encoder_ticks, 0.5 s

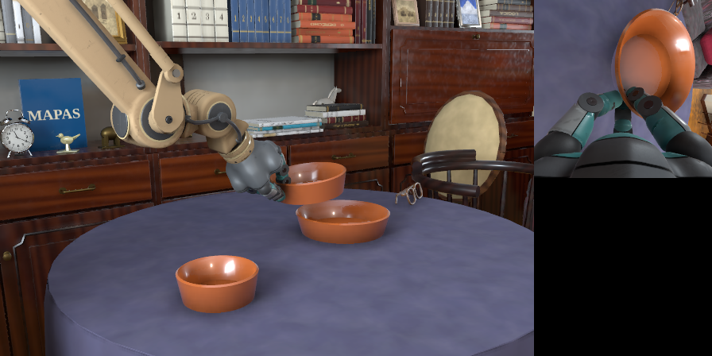R joints -56 49 140 6 45 64, 433 629 107, 33 63 -70, 94 -26 21, 4, tips 0 -12 117, 14 8 122, -8 5 119. Torso joints 21. Camera 671 -238 310, -28 94 -20, 96 28 -3
1409,2604,3636,2118,2556,2776,4,0,-12,117,14,8,122,-8,5,119,21

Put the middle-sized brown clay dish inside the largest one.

1375,2720,3550,1906,2523,3043,0,3,-6,113,-9,-6,101,3,7,113,21
